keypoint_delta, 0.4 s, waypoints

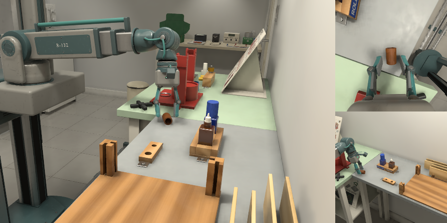R 12 315 902, 4 97 -25, -99 0 -15, 45. Camera 345, 1 33 95, 100 -4 0

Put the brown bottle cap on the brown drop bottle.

R500510497
